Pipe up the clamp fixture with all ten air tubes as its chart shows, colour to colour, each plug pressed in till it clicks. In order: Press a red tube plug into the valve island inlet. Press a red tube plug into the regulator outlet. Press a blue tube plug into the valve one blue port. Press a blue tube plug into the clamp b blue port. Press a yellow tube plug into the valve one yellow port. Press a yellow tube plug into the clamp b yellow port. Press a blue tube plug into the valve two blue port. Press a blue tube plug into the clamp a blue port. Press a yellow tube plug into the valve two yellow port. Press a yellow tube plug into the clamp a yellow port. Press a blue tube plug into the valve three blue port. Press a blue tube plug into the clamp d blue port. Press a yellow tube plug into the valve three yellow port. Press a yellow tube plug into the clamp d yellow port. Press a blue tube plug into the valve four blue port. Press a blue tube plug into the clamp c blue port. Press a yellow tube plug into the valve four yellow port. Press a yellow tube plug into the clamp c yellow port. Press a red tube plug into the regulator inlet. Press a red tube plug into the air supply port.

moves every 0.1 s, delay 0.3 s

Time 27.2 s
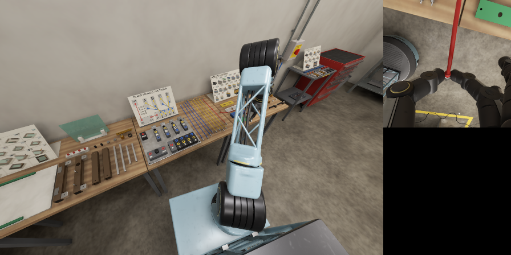C549 R620681437501600500578499563006t500485675i530596676m500514678r470595676e557546369 E483549

R479465481508479512500
R469485477507475513500
R460500474506471514500
R454510471505468515500
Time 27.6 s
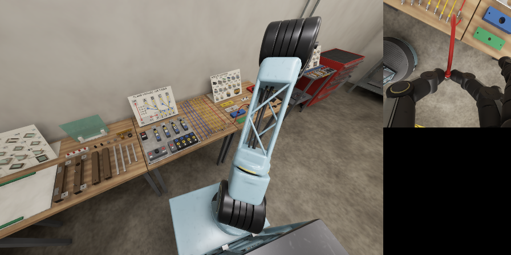C549 R616657432486598512561499579006t500485675i530596676m500514678r470595676e562530350 E483549

R451515470504467515500
R450518469501467515500
R449518470499467516500
R448518471498467516500
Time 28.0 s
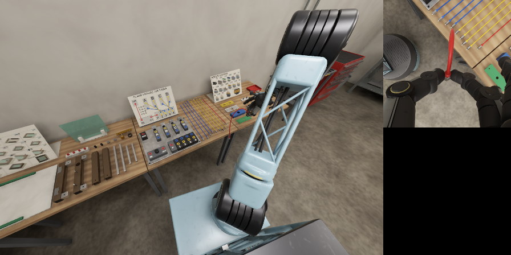C549 R599657421463593509523499597006t500485675i530596676m500514678r470595676e568524340 E483549

R447519471496468516500
R445520472495471514500
R443521473495474511500
R439522474495480509500
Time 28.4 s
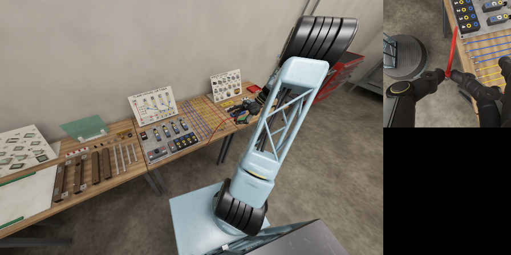C549 R577664408446583487476500597006t500485675i530596676m500514678r470595676e573528342 E483549

R435524475495486506500e482510519
R433525477497493504500e479506515
R431526478
R431526478500502501500
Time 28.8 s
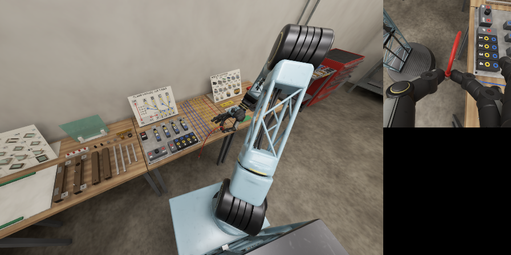C549 R553673397443573462445500583006t500485675i530596676m500514678r470595676e571533351 E483549

R430527479500503500500
R431527481500504500500
R433526485501505500500
R439523494501508500500t500521490i500499500m500463479r500499500
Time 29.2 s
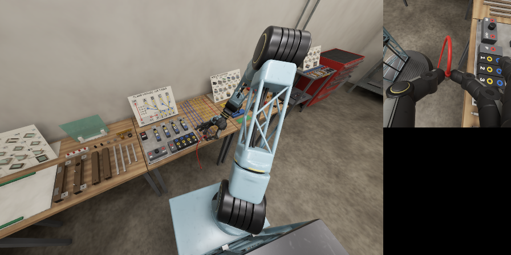C549 R527683389442570459442500581006t500485675i530596676m500514678r470595676e562536357 E483549

R444521505502510501500
R451519518502513501500e491516517
R457516528502516501500e495516516
R463515535503517501500e500517515
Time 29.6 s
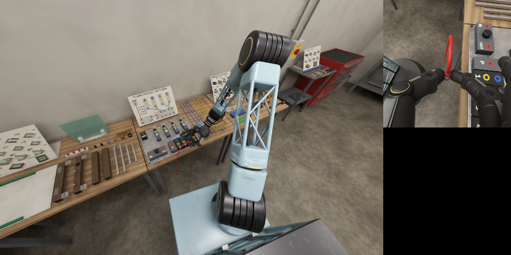C549 R496695383439571464449500586006t500485675i530595676m500514678r470595676e555540363 E483549

R466514537503517502500e503518515
R468515532503515501500e503519515
R468516525503512501500e502520515
R471516516502509501500e501521514
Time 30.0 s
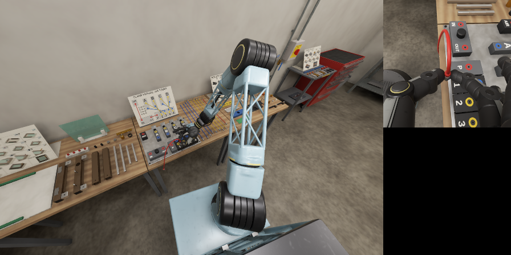C549 R478702395433571479468498595006t500485675i530595676m500514678r470594676e551547370 E483549

R474516510501506500500e500520514
R478515504501503500500e500518512
R482512501e499515510
R488508499e499511507
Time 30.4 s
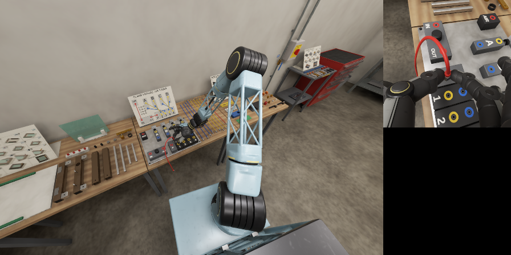C549 R465709404430570490482496598006t500485675i530595676m500514678r470594676e550555377 E483549

R492505499e500508505
Re501504502
hold
hold
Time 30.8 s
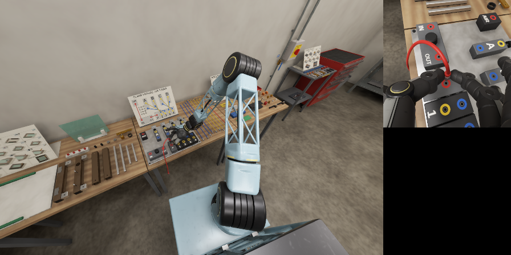C549 R458714405430571491483495598006t500485675i530595676m500514678r470594676e548561381 E483549

R500500500
hold
hold
hold
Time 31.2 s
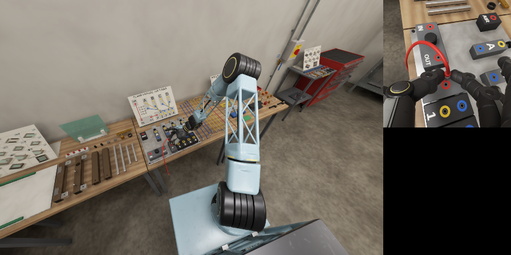C549 R457714405430571492483495598006t500485675i530595676m500514678r470594676e549562382 E483549

hold
hold
hold
hold
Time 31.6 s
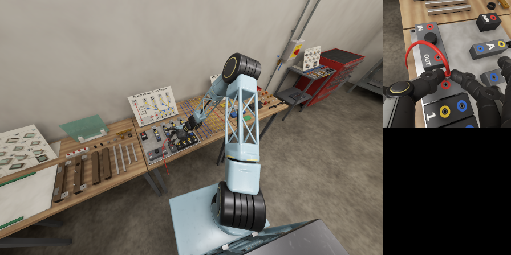C549 R457714405430571492483495598006t500485675i530595676m500514678r470594676e549562382 E483549

hold
hold
hold
hold
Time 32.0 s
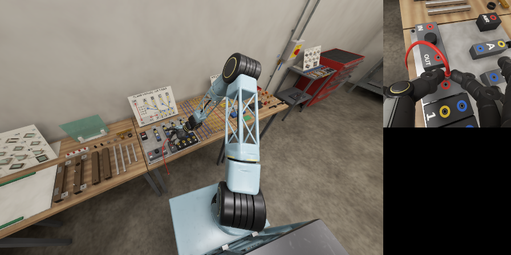C549 R457714405430571492483495598006t500485675i530595676m500514678r470594676e549562382 E483549

hold
hold
hold
hold
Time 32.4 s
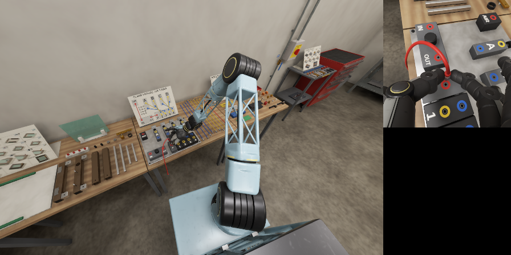C549 R457714405430571492483495598006t500485675i530595676m500514678r470594676e549562382 E483549

hold
hold
hold
hold
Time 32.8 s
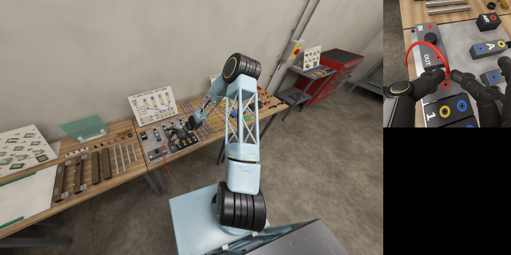C549 R457714405430571492483495598006t500485675i530595676m500514678r470594676e549562382 E483549

hold
hold
hold
hold
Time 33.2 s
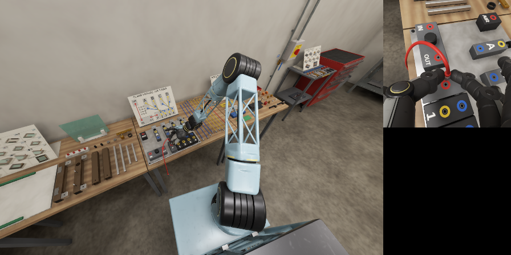C549 R457714405430571492483495598006t500485675i530595676m500514678r470594676e549562382 E483549

hold
hold
hold
hold
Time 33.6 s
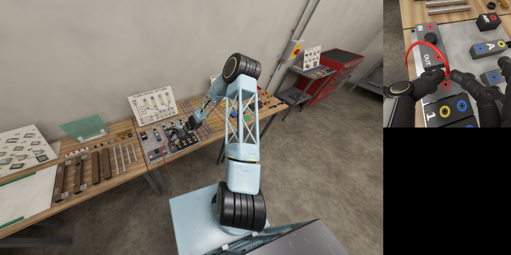C549 R457714405430571492483495598006t500485675i530595676m500514678r470594676e549562382 E483549

hold
Rt500521491m500463478
hold
hold
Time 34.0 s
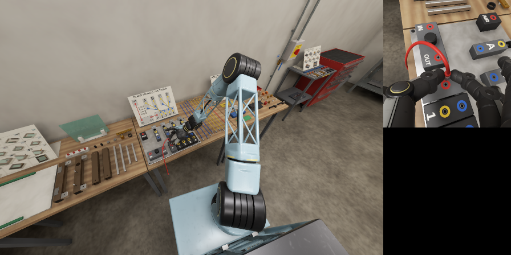C549 R457714405430571492483495598006t500485675i530595676m500514678r470594676e549562382 E483549

hold
hold
hold
hold
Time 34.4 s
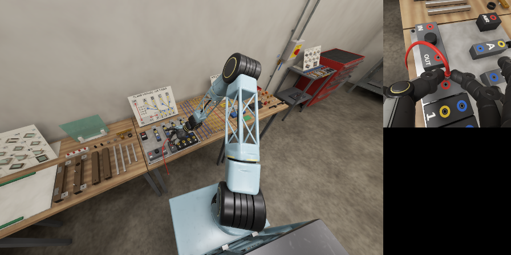C549 R457714405430571492483495598006t500484675i530595676m500514678r470594676e549562382 E483549

R501503501
R502506501500500501500
R504511502
R505514502499500502500
R504514502
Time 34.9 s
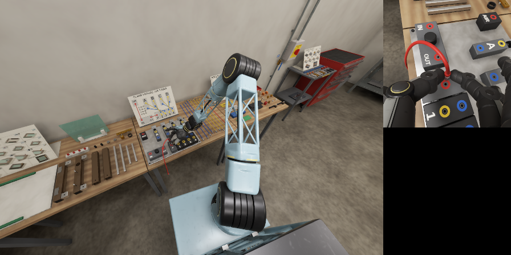C549 R457715405430571492483495598006t500484675i530595676m500514678r470594676e549563382 E483549

R503513501
R501510500
R501509500
R500509500e500508504
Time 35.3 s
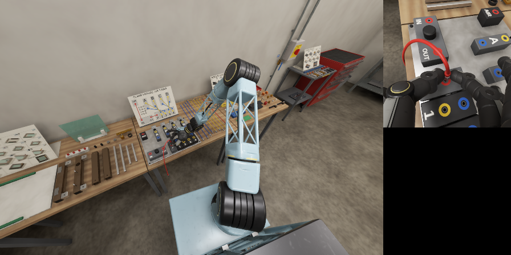C549 R459721405428569491483496598006t500484675i530595676m500514678r470594676e551569385 E483549

R500509500500501500500e500508504
R499509500
R500508500
hold
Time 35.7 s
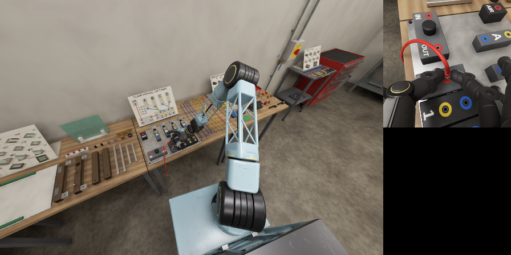C549 R459724406428569491483495598006t500484675i530595676m500514678r470594676e552572387 E483549

hold
hold
hold
hold
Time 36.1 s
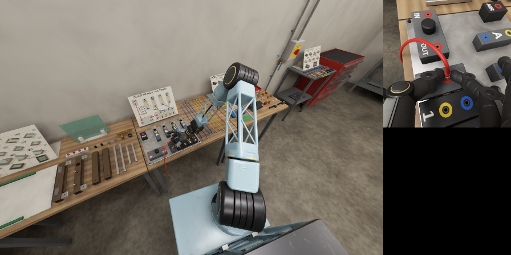C549 R459725406428569492484495599006t500484675i530595676m500514677r470594676e553574388 E483549

hold
hold
hold
hold
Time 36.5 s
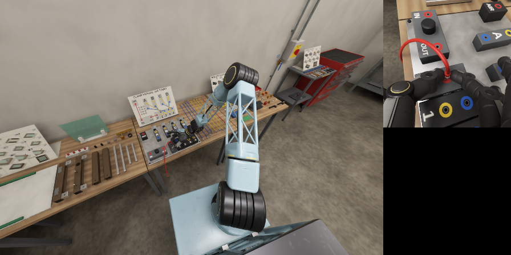C549 R459725406428569492484495599006t500484675i530595676m500514678r470594676e553574387 E483549

hold
hold
hold
hold
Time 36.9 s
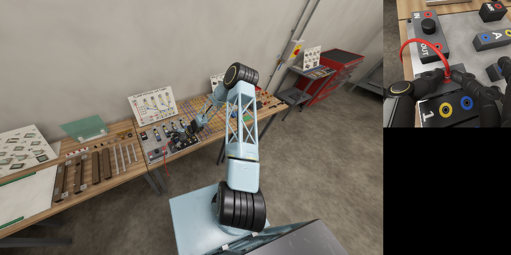C549 R459725406428569492484495599006t500484675i530595676m500514678r470594676e553574387 E483549

hold
hold
hold
hold
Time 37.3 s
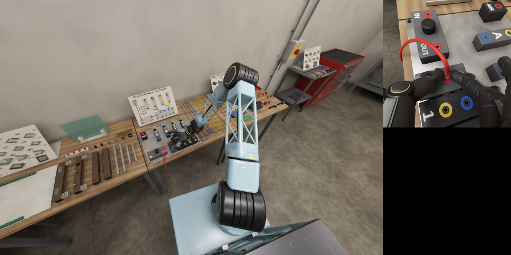C549 R459725406428569492484495599006t500484675i530595676m500514678r470594676e553574387 E483549

hold
R500503500t500512495m500478490
R500501500t500501500m500498500
Rt500499500m500501500
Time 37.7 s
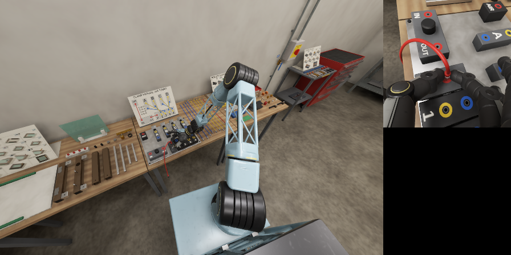C549 R459725406428569492484495599006t500484675i530595676m500514678r470594676e553574387 E483549

R499501500
Rt500499499m500500499
hold
R500500500t500496500m500504500
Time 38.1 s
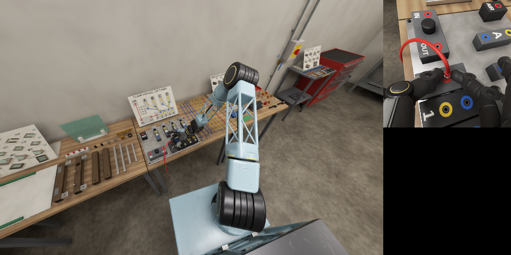C549 R459725406428569492484495599010t500483676i530595676m500516678r470594676e553573387 E483549

Rt500494500i500514492m500506500r500514492
Rt500494500i500520489m500506500r500520489
Rt500497500i500520488m500503500r500520488
R502498500i500517488r500514491
R504496500i500511491r500512491
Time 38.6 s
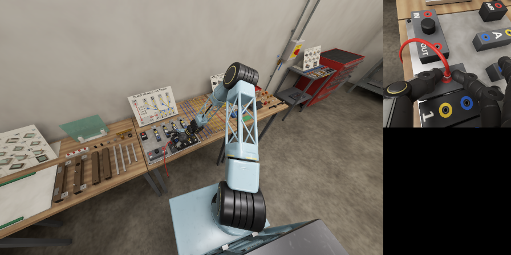C549 R459725406428569492484495599016t500479675i530597675m500519678r470597675e552573387 E483549

R509492501
R514487502i500504497r500505496
R521479502500499500500
R527474500500497500500r500501499
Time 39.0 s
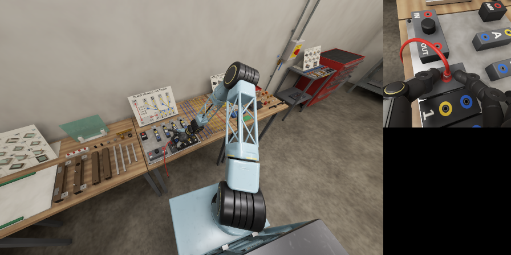C549 R460724406428569492484495599023t500476675i530621660m500522678r470619662e553572387 E483549

R532467496500494500500
R534463490499490500500
R536460483498485499500
R535459476498480499500
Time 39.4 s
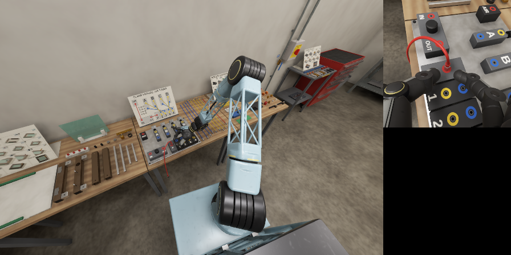C549 R468716406428569491483495598023t500476675i530625657m500522678r470624657e555564382 E483549

R534458470498477499500e485466474
R531459467498474498500e483470475
R523463466498471498500
R512469466498470498500
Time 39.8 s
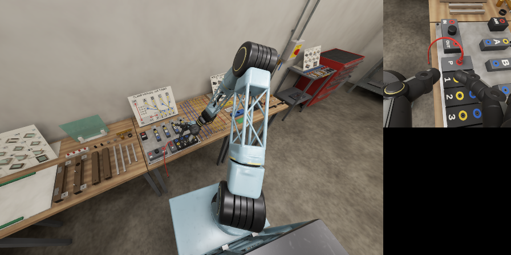C549 R483700399432569477464496593023t500476675i530625657m500522678r470623658e554548371 E483549

R500477466498469498500
R487483466498467499500
R475489467498466499500
R467493467498466499500
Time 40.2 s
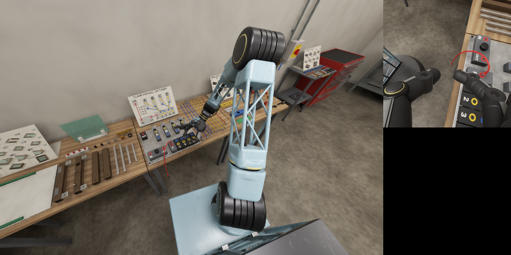C549 R493684384447570453432498573023t500476675i530625657m500522678r470623658e547536360 E483549

R463495466499465499500
R462496465499465500500
R463496465499466500500
R464497465500466500500
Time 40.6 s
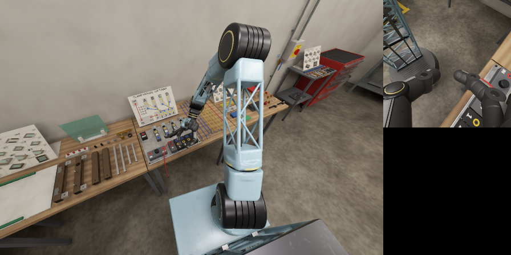C549 R486678370475570433406500534023t500476675i530625657m500522678r470623658e534535359 E483549

R464499466500466500500
R465502466500466500500
R467510470500467500500
R469519473500467499500e445520495
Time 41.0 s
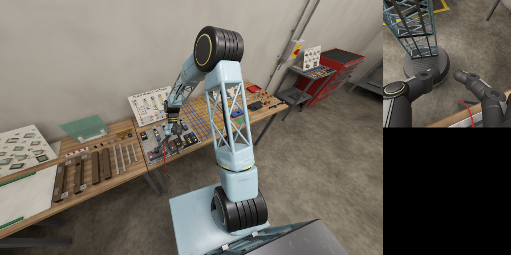C549 R471677356511570429401500485023t500476675i530625657m500522678r470623658e516536358 E483549

R472530478500467500500e443527496
R474537481500467500500
R476542483500467500500
R477545484501466501500
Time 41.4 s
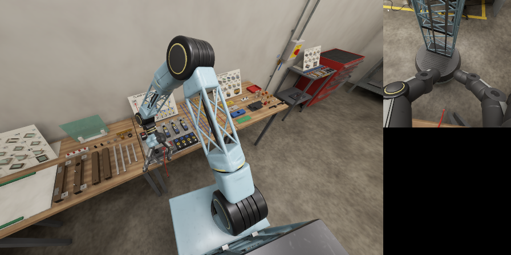C549 R458681344543569443420500440023t500476675i530625657m500522678r470623658e494543356 E483549

R477547484501466501500
R479547484501466501500
R482549487501467502500
R486551491501469502500
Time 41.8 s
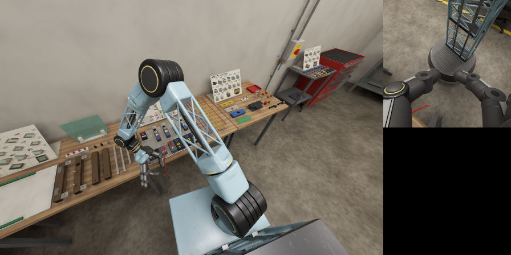C549 R448698337566569469458500409023t500476675i530625657m500522678r470623658e471557354 E483549

R491555497501470502500
R495558502501471502500
R499561507500472502500
R503563511500473502500
